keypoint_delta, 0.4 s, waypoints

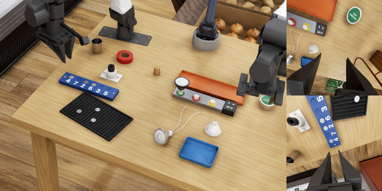R -195 958 1236, -3 100 -2, -54 -3 -84, 25. L 391 929 1050, -3 100 -6, 96 2 -29, 75. Camera 1054, 4 67 74, 100 -6 0

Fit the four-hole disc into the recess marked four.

R500495504503498503504501503 L500500500
